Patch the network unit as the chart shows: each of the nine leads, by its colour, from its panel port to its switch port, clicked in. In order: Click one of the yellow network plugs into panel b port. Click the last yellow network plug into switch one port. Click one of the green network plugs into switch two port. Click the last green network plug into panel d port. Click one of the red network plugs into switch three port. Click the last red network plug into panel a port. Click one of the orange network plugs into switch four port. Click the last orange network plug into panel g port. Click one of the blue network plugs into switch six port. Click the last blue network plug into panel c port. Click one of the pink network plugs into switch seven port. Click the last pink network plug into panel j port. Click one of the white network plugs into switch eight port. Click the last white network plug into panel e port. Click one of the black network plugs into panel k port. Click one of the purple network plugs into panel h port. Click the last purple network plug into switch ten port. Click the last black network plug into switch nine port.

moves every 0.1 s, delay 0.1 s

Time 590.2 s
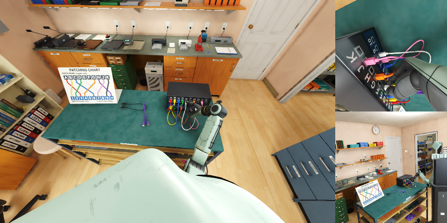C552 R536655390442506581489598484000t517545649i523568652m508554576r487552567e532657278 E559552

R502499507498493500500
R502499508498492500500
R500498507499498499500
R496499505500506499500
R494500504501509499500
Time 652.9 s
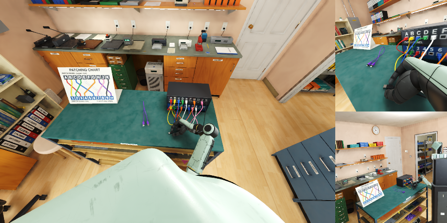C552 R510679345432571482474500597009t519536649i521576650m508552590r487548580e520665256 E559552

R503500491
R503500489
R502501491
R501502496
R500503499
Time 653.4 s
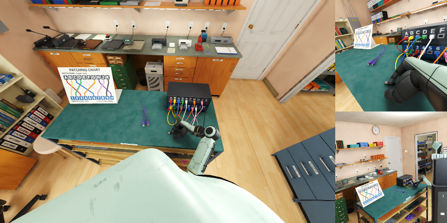C552 R511680342432571482475500597009t519536649i521576650m508552590r487548580e519666253 E559552

hold
R500502498
R501503497
R501503497
R501503497i499502501
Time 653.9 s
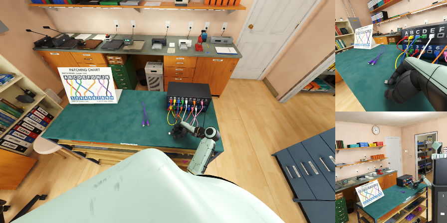C552 R511680341431571482474500597008t519536649i521574650m508552590r487548580e518666252 E559552

R501502496
R501502496i499503501
R500502496i499503501
R501502497
R501501497
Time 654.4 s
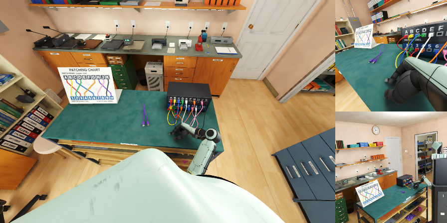C552 R512681338432571482474500597009t519536649i521575650m508552590r487548580e518666251 E559552

R501501496
R501500496i500500499
Ri500499499
R500500499
hold
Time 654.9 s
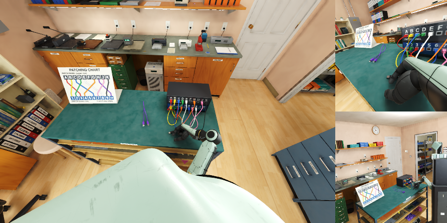C552 R512682337432571482474500597009t519536649i521576650m508552590r487548580e517666249 E559552

hold
R500495502501500500500t500503500i500499500
R499490504502499501500t500502500i500498500
R498493510505497502500t501509498i501492498m500500498r500500499
R497498515507495502500t500502500i500499500m499500500r499500500
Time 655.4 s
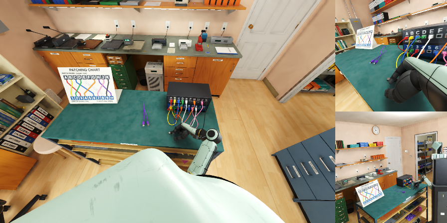C552 R512679338431570483473497596006t519538649i521574650m508552590r487548580e518666250 E559552

R497500517508495502500t500501500i500501500r499500500
R497501516508496503500t501509497i501492498m500500498r500500498
R497501512506497502500t500499500i500501500m501500500r501500500
R498502507503498501500t500501500i500501500m501500500
R499502503502499501500t501506498i501495498m500500498r500500498
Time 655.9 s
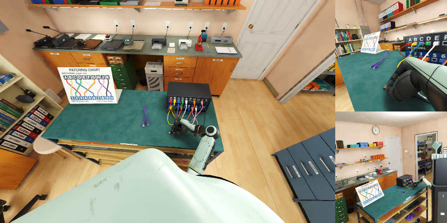C552 R510679346430570486465484593000t520544647i522570649m508552589r487548579e521665256 E559552

Rt501516495i502486495m499499496r500500496
Rt501513496i502488496m500500496
Rt501507498i501494498m500500496r500500497
Rt500490503i499507503m500500504r500500504
Rt499488503i498509503m500499504
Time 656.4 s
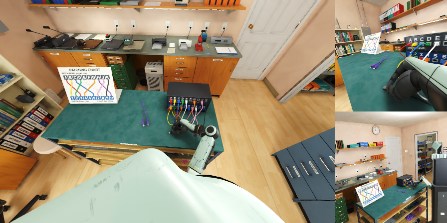C552 R510680347429569486465483592000t520550646i522565647m508552584r487548575e521665256 E559552

R500499500
Rm500501502
Ri500501500
hold
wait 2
R501502499498500499500
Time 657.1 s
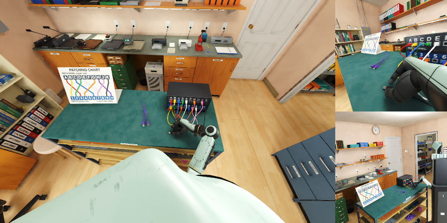C552 R510680346429569486465483592005t519539649i521574650m508553590r487548579e521665256 E559552

R501504498497500498500
R500504499498500499500
R500504500498500500500
R499502501498500499500
R499501502498500499500
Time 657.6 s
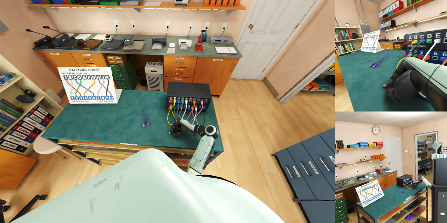C552 R510681346430570484465487593005t519539649i521574650m508553590r487548579e521665257 E559552

R499501503497500499500
R498501504497500499500
R498501504497500499500
R499500503497500499500
R499500502
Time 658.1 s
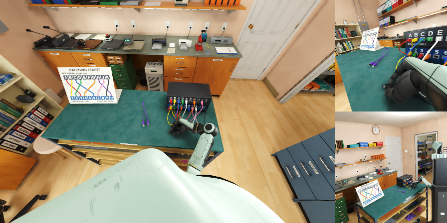C552 R510682348432570480465492593005t519539649i521574650m508553590r487548579e522664259 E559552

hold
hold
hold
R500501501i499500500
R500501502499500499500
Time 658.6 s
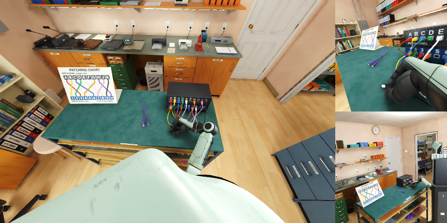C552 R509682348432570479465494593005t519539649i521574650m508553590r487548579e522664260 E559552

R499500502498500499500
R499500501497500499500
hold
hold
R500500500i500499500
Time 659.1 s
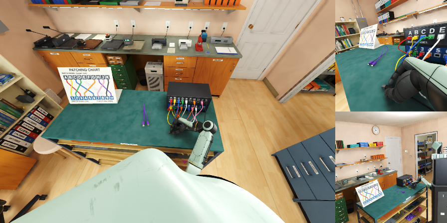C552 R509682349433570477465497594005t519539649i521574650m508553590r487548579e522664261 E559552

Ri500499500
Ri500500499
Rt500505500i500497500
Rt500506500i500496501
Rt500506500
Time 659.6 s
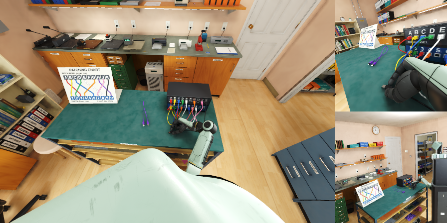C552 R509682349433570477465497594004t519540649i521573650m508553590r487548579e522664261 E559552

Rt500504499i500497499
Rt501510497i502491497m500500497r500500498
Rm500499496r500500496
Ri501491498
Rt500509498m500500496r500500496
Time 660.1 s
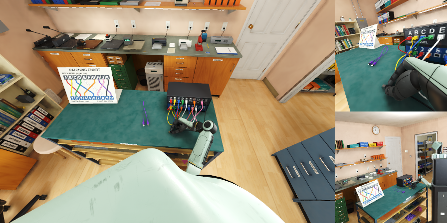C552 R509682349433570477465497594000t520544649i522570650m508553587r487548577e522664261 E559552

Rm500500496r500500497
Rt500507498m500500496r500500497
Ri501493498m500500496r500501497
R500502500498500499500t500506498i501494498m500500498
R499503501495500498500t499500499i500498499m500500503r500500503
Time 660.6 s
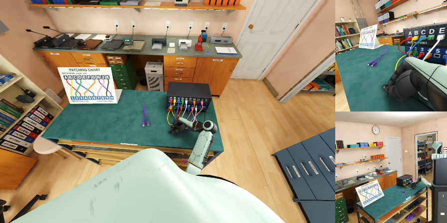C552 R509682349433570477465497594000t520546649i522569651m508552581r487549572e522664261 E559552

R499503501494500498500t499495500i499503500m500500503r500499507
R500503500495499498500t499493500i499505500m500500508r500499507
R500503500497499498500t499493500i499506500r500500505
Rt500496500m500500504
Rt500499500
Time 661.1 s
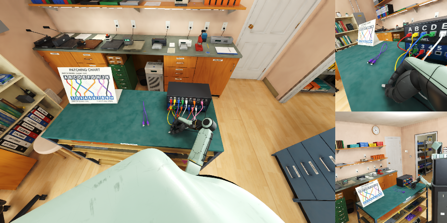C552 R509683349435570471464506593004t519539649i521573650m508552588r487548579e523663264 E559552

Ri500501500
Ri500499500
hold
hold
R499500501499500500500
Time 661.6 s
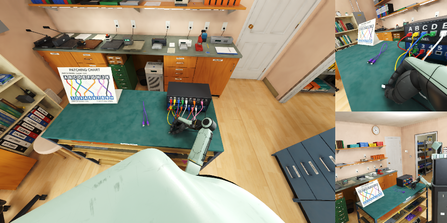C552 R509683349436571471464506593006t519538649i521574650m508552589r487548580e523663264 E559552

R498500501498500500500
R498500502497500499500
R498500503497500499500
R499500504497500499500
R499500504498500499500
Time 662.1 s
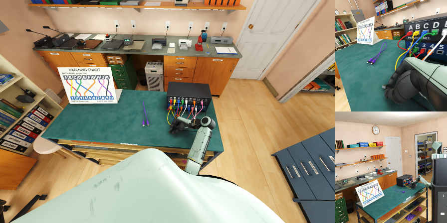C552 R508683350436570468464510593006t519538649i521574650m508552589r487548580e523663265 E559552

R499500503499500499500
hold
Ri500501500
hold
hold
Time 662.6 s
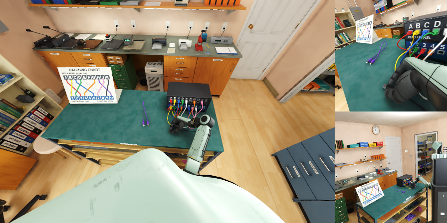C552 R508682351437570467464512593006t519538649i521573650m508552589r487548580e523662267 E559552

R500499501
R499498502
R499498503
R499499503
R499499503
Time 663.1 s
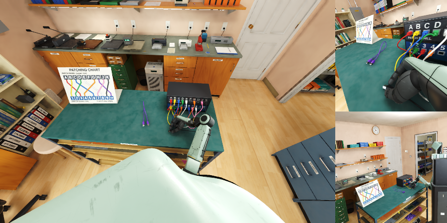C552 R508682352437570467464512593006t519538649i521574650m508552589r487548580e524662268 E559552

R499498503
R499498504m499500501
R499499504
R499499504
R499499503
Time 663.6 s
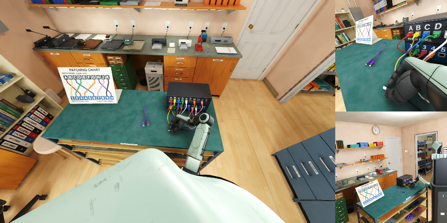C552 R507681353437570467464512593006t519538649i521574650m508552590r487548580e524662269 E559552

Rm500501500
hold
hold
hold
R500500501
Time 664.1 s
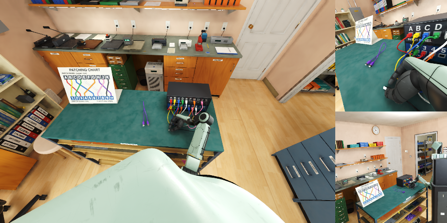C552 R507681354437570467465512593006t519538649i521574650m507553590r487548580e524661270 E559552

R499499502
R499498503m501500500
R499499503
R499499503
R498499504
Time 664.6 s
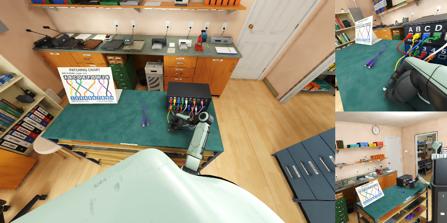C552 R507681355437570467465512593006t519538649i521574650m508553590r487548580e524661270 E559552

R498499504
R499499503
R500499502m499499500
hold
R500500501
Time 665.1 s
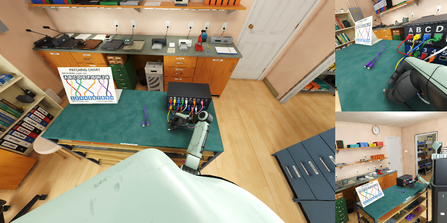C552 R506680357437570467465512593006t519538649i521574650m508553590r487548580e524661272 E559552

hold
hold
hold
R500499501t500499500i499502500m500501500
hold
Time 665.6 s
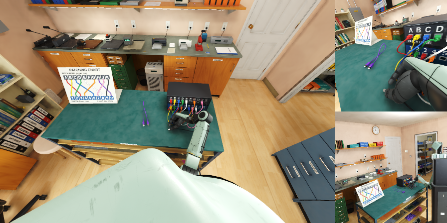C552 R506680357437570467465512593006t519538649i521574650m508552590r487548580e524661272 E559552

R499498501i500502500
R499497501
R501497500500502500500
R502499497501504500500
R503500494503506501500
